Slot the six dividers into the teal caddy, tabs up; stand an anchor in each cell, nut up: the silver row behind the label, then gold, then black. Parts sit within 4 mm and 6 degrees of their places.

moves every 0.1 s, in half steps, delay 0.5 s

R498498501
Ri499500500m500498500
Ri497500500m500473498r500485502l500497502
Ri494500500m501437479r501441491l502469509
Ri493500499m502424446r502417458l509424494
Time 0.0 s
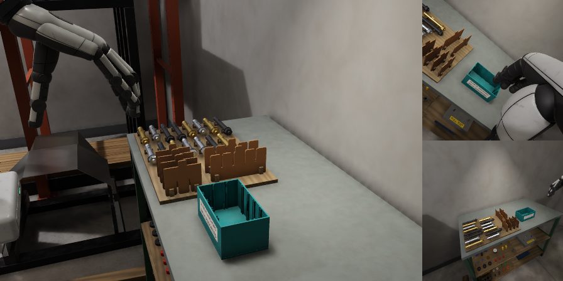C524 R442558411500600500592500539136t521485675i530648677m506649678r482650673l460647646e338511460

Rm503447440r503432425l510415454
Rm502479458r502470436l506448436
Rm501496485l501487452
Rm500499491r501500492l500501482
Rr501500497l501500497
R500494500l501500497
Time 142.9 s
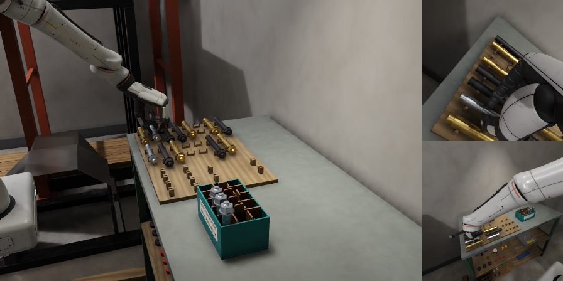C524 R447630566501600501595498531004t522548676i522585677m509562604r486557593l470556583e371509477

Rt501512497i502490497m500500496r500501496l500501497
Rm500500496r500501496l500501497
Rm500500496r499501496l500501497
Rm500500496l500501497
Rm500501497r499502498
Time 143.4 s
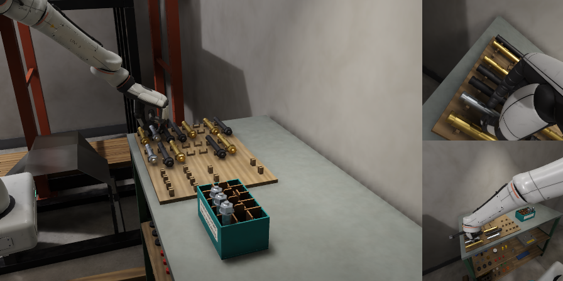C524 R447630566502600501595498531003t522549675i523584677m509562597r486558586l470558577e371509477

R500500497
R500486497
R500470497
R502452499
R502446496t500504499i500497500r500501499
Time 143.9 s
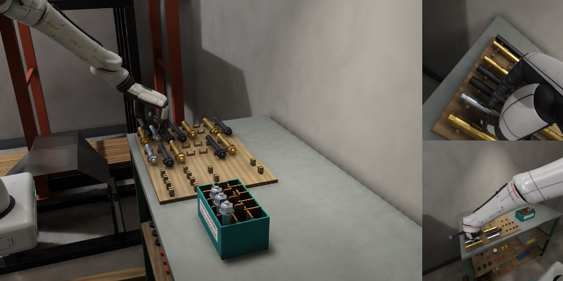C524 R447630566502600501595498531003t522550676i523584677m509563590r486559580l469559573e371509477

R513456484498500501500t500502500i500498500r500501500
R529468469t499492503i498508503m499498516r500497514l501496512
R548484448t499497503i499504503
R563494431t499499502
R553498442499500498500t500504500i500496500m500501503
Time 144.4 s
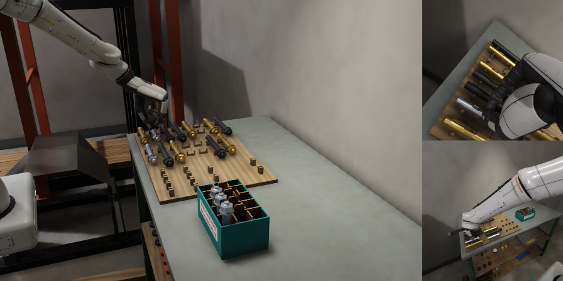C524 R447622566502600501595498531000t522558674i524577675m509563590r485560580l469559572e369507474

R526498471t500506500i500494500
hold
Ri501495500
R500498497500500500500t500506498i501493498m500500499r500500499l501500499
Rt501510497i502489497m500499495r500500496l501501496
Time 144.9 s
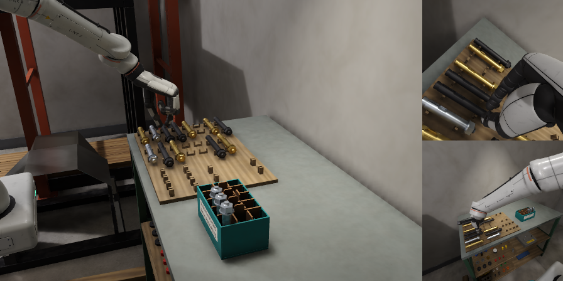C524 R459618552501600500595499531000t521555677i523580678m509561606r486557594l469555584e370506468

Rt500505498i501495498
Rm500500495r500500496l501501496
Rt500504499i500496499m500501497r500501496l500501497
Rt500504499m500501497
hold
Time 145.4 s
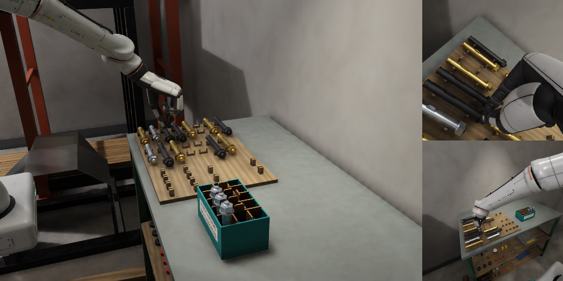C524 R460618552501600499595499531000t521559677i523576679m509562604r486557592l470556583e371506468

R494498502t501503499i501497499
R484496513t500494500i499505500m500500502r500500502l501499502
R470496527t500483500i498518501m500499505r500498504l500500502
R454496542t500478500i498520500m500498506r500498505l500500504
R448498550503500500500i499516499m500499505r500499504l500500502
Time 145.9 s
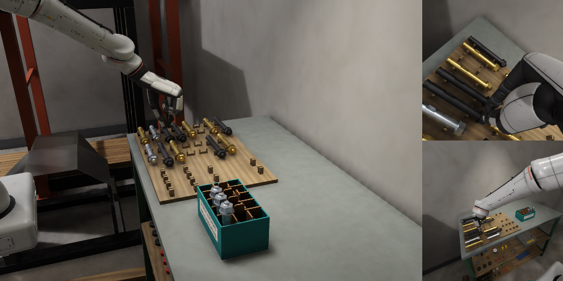C524 R460618552501600499595499531000t521558677i523576679m509562598r486558587l469557578e371506468

R453506546m500501503r500500503l500500502
R465514533t500498500r500501502l500500502
R483520517
R494518502l501499501
R497510497l501499501
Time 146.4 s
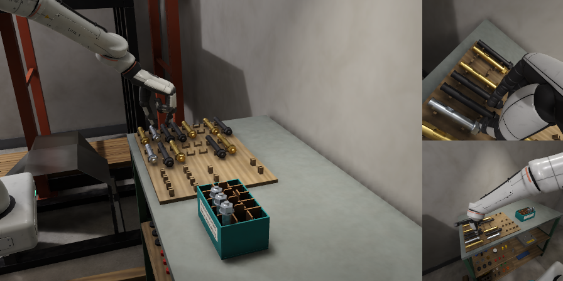C524 R451618561501600500595499531019t521538677i522594679m509561604r486556592l469557582e369506470

hold
Rt500501500
hold
R500500497t500505500i500496500
R500502497t500506500i500491500
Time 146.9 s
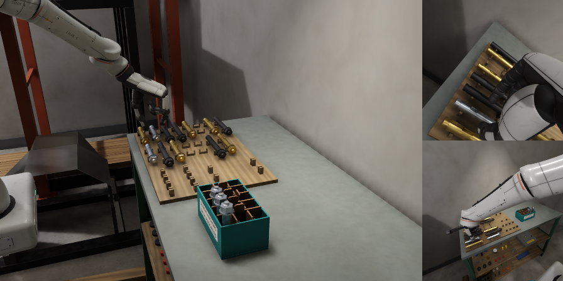C524 R447622566501600501595499531023t521535677i522597678m509562606r486557594l470556584e369508474

R500504497t500506500i500496500
R500506497t500505500i500495500
R500506497500502500500t500501499
R499506496t500505498i500493498m500500498r500500498l500500499
R500504497t500501500i500499500m499500500r500500499l501500500
R500504497t500506499i501495499m500500499r500500498l500500499
R500506497t501510498i502492498m500500495r500500496l501500496
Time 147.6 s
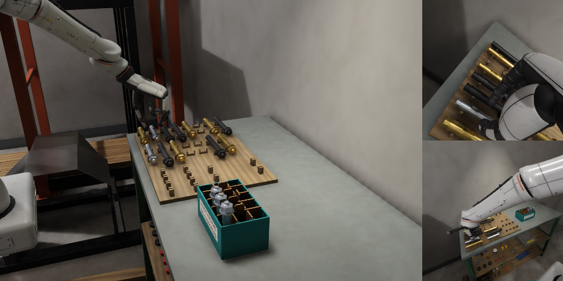C524 R447623566501600501595499531013t522542677i522591678m509562606r486557594l470556584e370508474

R499506496t500499501i500501501m500500501r500500501l500500501
R499506496
R499506498i498506502m500500503
R499508498i499502500m500500501
R499510498
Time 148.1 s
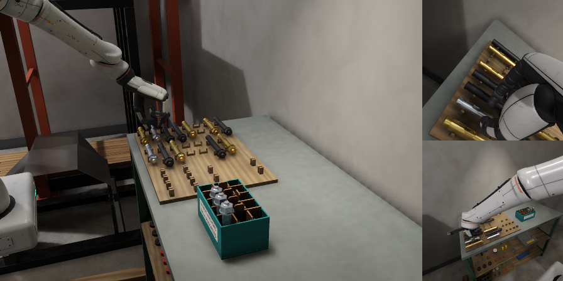C524 R447625566501600501595499530004t522548676i523585677m509562604r486557592l470556583e370508475

R500510497
R499510496
R499510496
R500508497
R499506498
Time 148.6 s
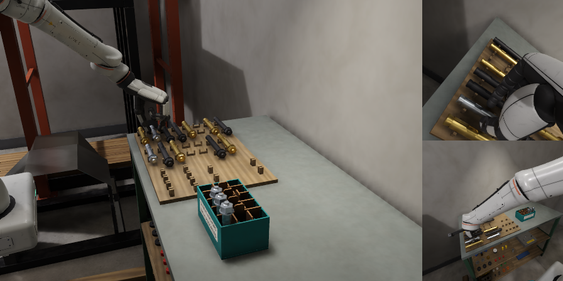C524 R447628566501600501595499530008t522546677i522588679m509562605r486557594l470556585e371509477

hold
hold
R500500497
Rt500503499i499500500
Rt499506500i500497501
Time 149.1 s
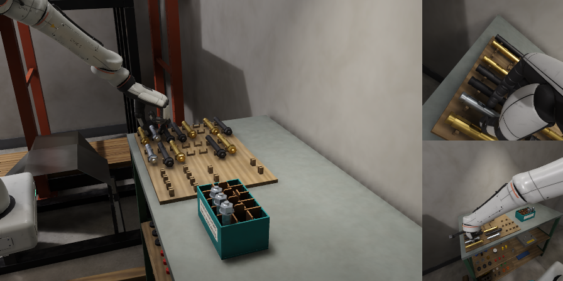C524 R447630566501600501595499530007t522546677i522586678m509562606r486557594l470556585e372509478

hold
Rt500499500i501495500
Rt501505498i501494498m500500499r500500499l501500499
Rt501511496i501489496m500500496r500500496l501500497
Rt501518495i502485495m500499495l501500496
Rm500500495r500500496l501501496
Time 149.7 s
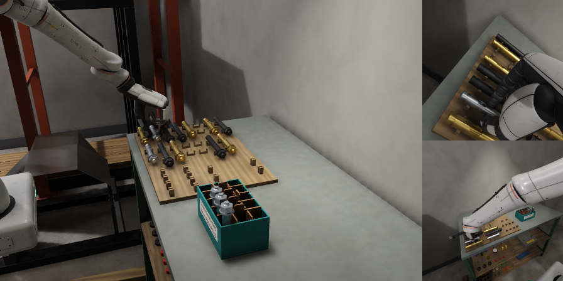C524 R447631566501600501595499530004t521548677i522585679m509562606r486557594l470556585e372509478

Rt502517495m500500495r500500496l501501496
Rt502516495m500500496r500500496
Ri503485495m500500496r500501496l500501497
Rm500500496r500501496l500501497
hold
Rm500500496r499501496l500501497
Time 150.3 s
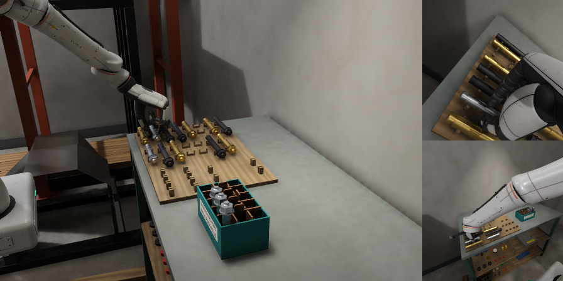C524 R447631566501600501595499530002t521549677i522583679m509562600r486557589l470556580e372509478

hold
R500496500m500501496r499501497l500501498
Rm500501497r500502498l500501498
hold
hold
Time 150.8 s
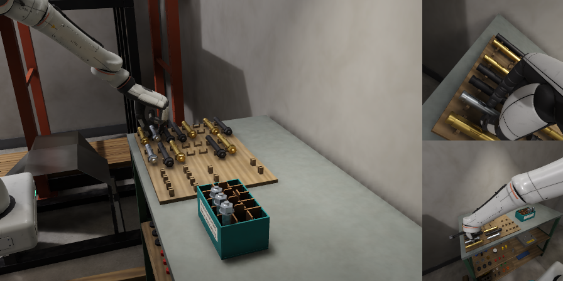C524 R447631566501600501595499530002t522549677i523583679m509562594r486558583l470558575e372509478

R500480497m500501499r499502499
R500464497
R500450497
R501446494
R513450484
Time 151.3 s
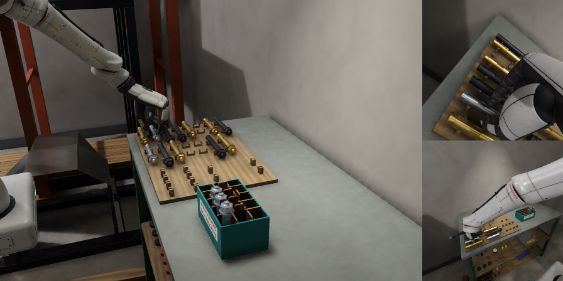C524 R447631566501600501595499530003t522549677i523583679m509563590r486560580l469560572e372510478

R529466469
R548482448
R563492431497500500500
R572496424
R575496421499500498500
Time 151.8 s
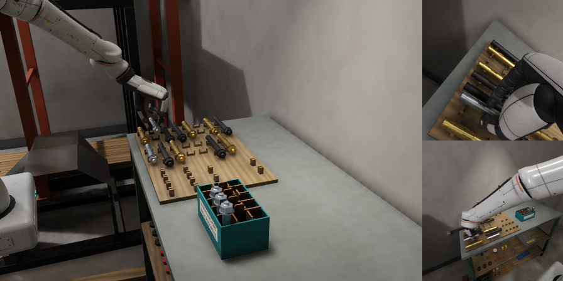C524 R447621565501600501595498530003t522549677i523583679m509564589r485561579l469560572e369507472

R572498421
R572496421497500497500
R575496421
R573496422
R574496420499502498500
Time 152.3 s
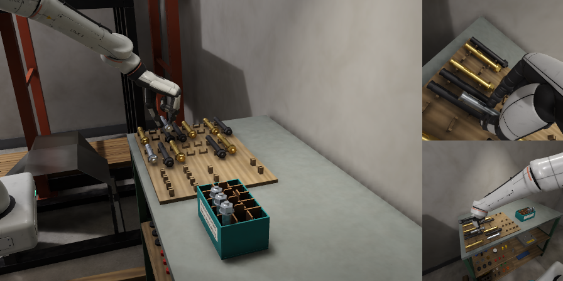C524 R463618549501600499595499531003t522549677i523583679m509564589r485561579l469560572e372506466

R575494421497502497500
R573496422
R573496422t503516495
R572496421497500497500
R571498422
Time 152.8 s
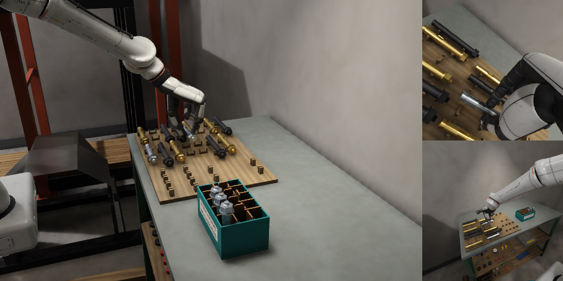C524 R484618528501600498595499531003t522549677i523583679m509564589r485561579l469560572e378507463

R567500427497502497500
R556506436
R537526457
R516544479
R505546493
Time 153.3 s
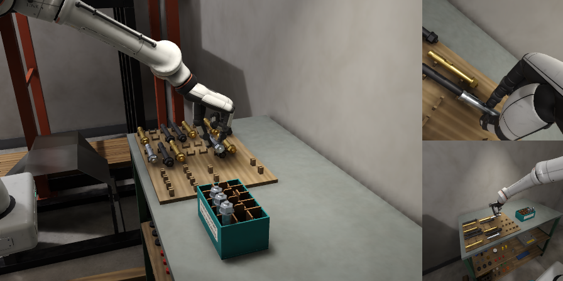C524 R504618507502600496595499531003t522549677i523583679m509564589r485561579l469560572e388510460

R499538498t502512497i501489496
R497524500t500504499i500496499
R497514500t500499500i500501500
R497504500t500499500
Rt500498500i500501500
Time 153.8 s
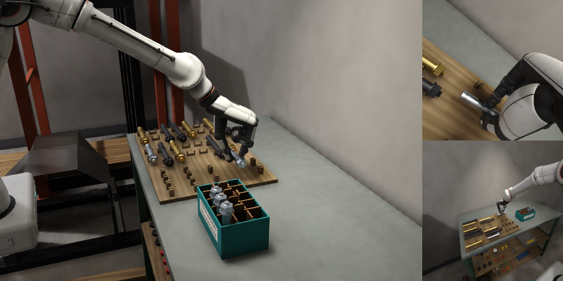C524 R516625495502600496595500531003t522549677i523583679m509564589r485561579l469560572e397514459

Rt500498500i500502500
Rt500495500i499506500m500499502r500499502l500499502
Rt500490499i499511499m500501505
R499498496t500491500m500499507r500497508l501497507
R503496485504500502500m500498511r500498506l502496506
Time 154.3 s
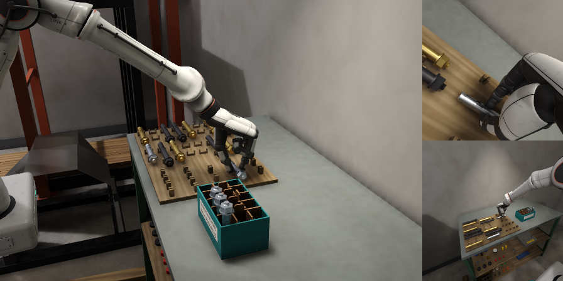C524 R516631495503600496595499530006t522547677i523585679m509564589r485561579l469560572e398515459

R507494471508500504500i499502500r501497506l501498507
R511494460508498501500m499501505r501498505l501499505
R513496456m499500503l500501504
R510500461m500500503r500500503l501500503
R506500472r499500502
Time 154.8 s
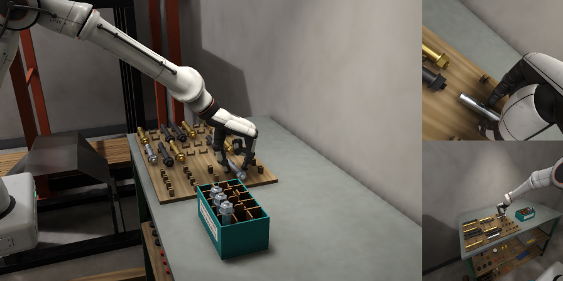C524 R516631494503600496595499530021t522537677i522596678m509564595r486558585l469557577e398515458

R503500485m500500502r499501502
Rr500501502
hold
hold
hold
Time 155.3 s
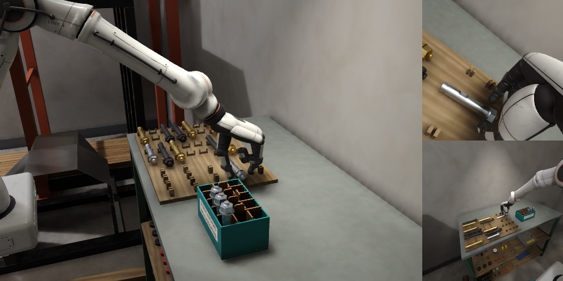C524 R519630485502600500595498531022t522536677i522597678m509562604r486556592l470556584e400516454

R497498500
R496498501
hold
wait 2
R498502501501502502500
R498504501t500504500i500497500
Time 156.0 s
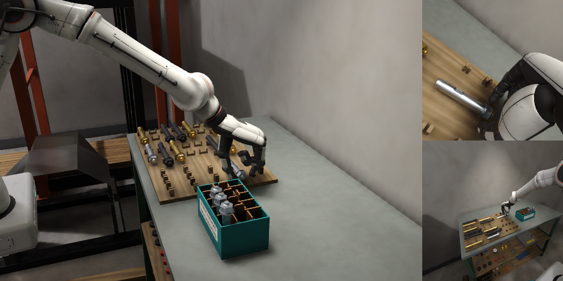C524 R519630484502600500595498531022t522536677i521597678m509562605r486557594l470555585e400516454

R498504501500502500500t500506500i500495500
hold
R497498500t500505500i500495500
Rt499505500i500495500
Rt499505500i500495500
Rt499505500i500495500
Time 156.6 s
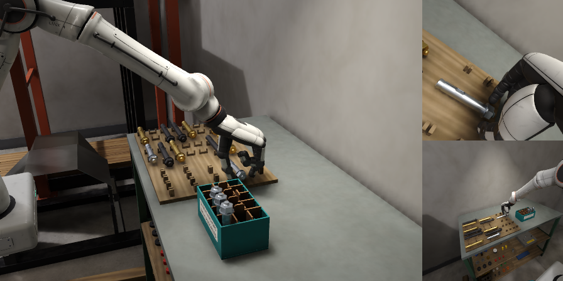C524 R519631484501600501595499530020t522538677i522596678m509562605r486557594l470555585e400516454

Rt500503499i500497499
Rt501508497i501491497m500500497r500500497l500500498
Rt502513496i502486496m500499495r500500496l501500496
Rt502515496i502486496m500500495r500500496
Ri502486496m500500495r500500496l501501496
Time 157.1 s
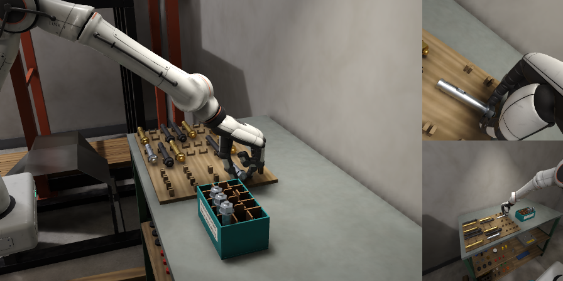C524 R519631484501600501595499530009t521545677i522590679m509562605r486557594l470555585e400516454

Rm500500496r499500496l501501496
Ri502486496m500500496r499500496
Rm500500496r500501496l500501497
R497496500m500500496r500501496l500501497
R497484503503500500500m500500496r500501496l500501497
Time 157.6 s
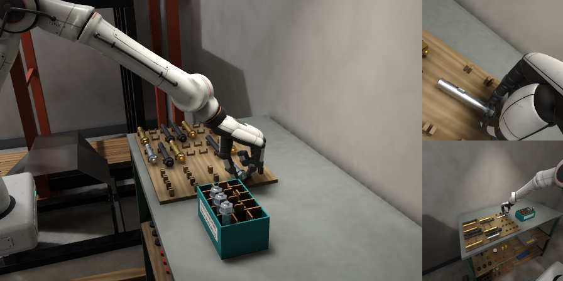C524 R519631484501600501595499530006t521547676i522588678m509562600r486557590l470556581e400516454

R497470505507500502500m500500496r499501497l500501497
R498454510510500502500
R493444516513500503500m500501497r500502498l500501498
R489436527514500504500
R487438539514500504500
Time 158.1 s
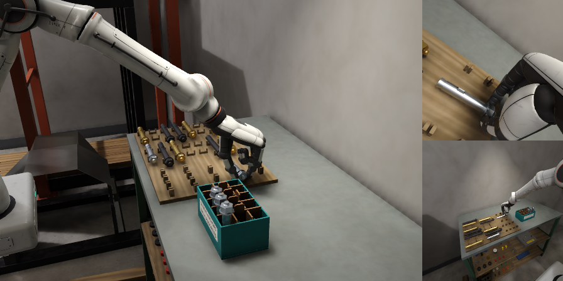C524 R519631485501600501595499530006t521547676i522588678m509562594r486557583l470558575e400515454

R485444551m500501500r499502499
R479456556504500502500
R479462560
R481470556501498502500
R486468543
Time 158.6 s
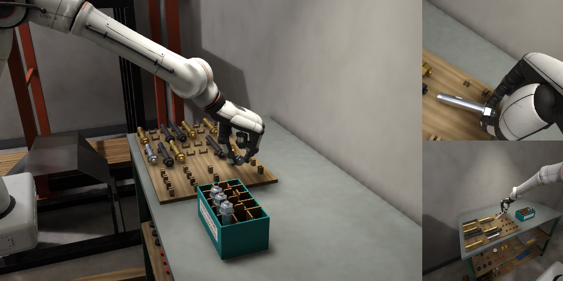C524 R517618490499599511596498530007t522548676i522587678m509563589r486559580l469559572e394512454

R490460523
R493448501
R495442481
R494440458498502501500
R489446442496506501500
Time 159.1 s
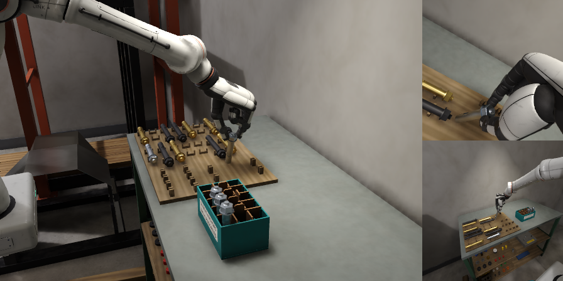C524 R512608506497599514595498530007t522548676i522587678m509564589r486561579l469559572e390510457

R475456438490516500500
R461466436484524500500
R454472437480526501500
R452476438477528500500
R454478440477528500500
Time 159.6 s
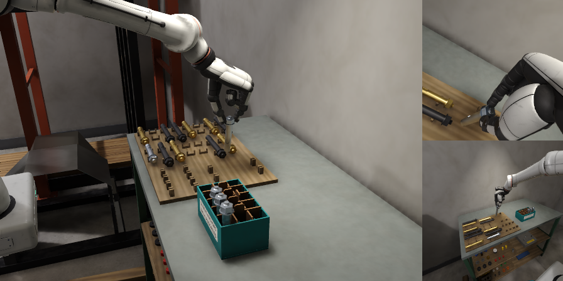C524 R510594502498599513596499529007t522548676i522587678m509564589r486561579l469559572e383507454

R455478441477528500500
R457478432476528502500
R464480427477526500500
R478484415483522501500
R494490407486516501500
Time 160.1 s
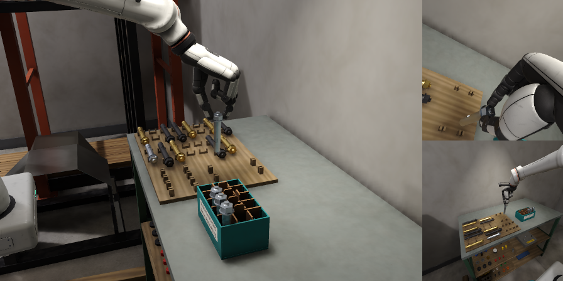C524 R500586484500600499600500505007t522548676i522587678m509564589r486561579l469559572e368503451

R513496405
R522500410494502502500
R522500423
R516500441
R510498458
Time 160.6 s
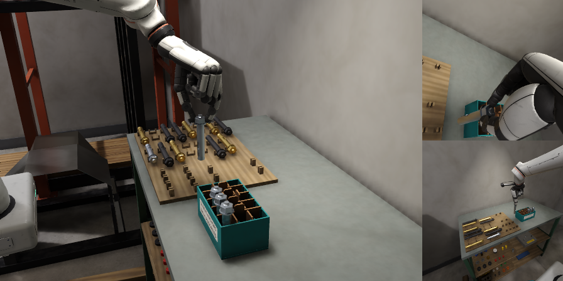C524 R491581462499599483598498481007t522548676i522587678m509564589r486561579l469559572e360502448

R507498474
R503498487
hold
hold
hold
